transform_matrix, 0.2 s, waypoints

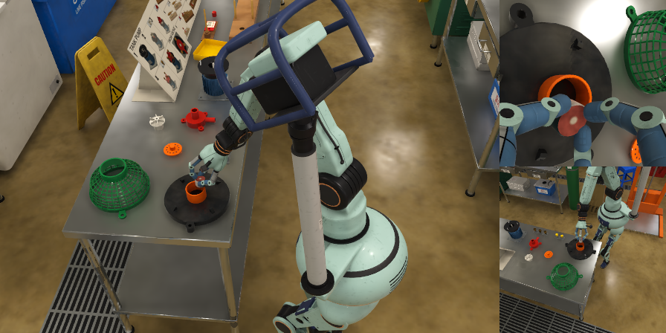R 445 93 940, 44 40 -81, 88 -38 29, 20, tips 0 -21 146, 8 5 141, -20 11 146. Base. Camera -429 855 2169, 45 -53 -72, -80 -60 -5
matrix: 0.186 0.879 0.440 0.445 0.838 -0.375 0.396 0.093 0.513 0.295 -0.806 0.940; gripper: 0.020; thumb: 0.000 -0.021 0.146; index: 0.008 0.005 0.141; middle: -0.020 0.011 0.146
base: 0.000 0.000 0.000

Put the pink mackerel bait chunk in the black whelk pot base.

matrix: 0.186 0.879 0.440 0.458 0.837 -0.376 0.397 0.101 0.514 0.294 -0.806 0.929; gripper: 0.004; thumb: 0.000 -0.012 0.142; index: 0.009 0.005 0.141; middle: -0.012 -0.001 0.141
